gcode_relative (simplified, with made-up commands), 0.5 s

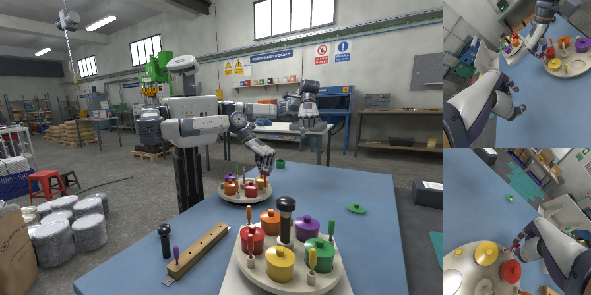R 600 81 124, 2 1 -100, 86 50 2, 1, tips 15 35 124, 16 57 126, 6 45 63, -10 42 56, -22 41 51. L 581 299 240, 1 0 -100, -64 77 0, 20, tips 15 -22 124, 15 -72 125, 6 -43 74, -10 -40 66, -21 -39 60. Base. Camera 1217 -420 416, -87 44 -23, 47 88 -5

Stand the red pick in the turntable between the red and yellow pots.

T1 G91 G1 X0.0 Y0.0 Z-10.7 A0.0 B0.0 C0.0 S0.1
T2 G91 G1 X0.0 Y0.0 Z0.0 A0.0 B0.0 C0.0 S20.1
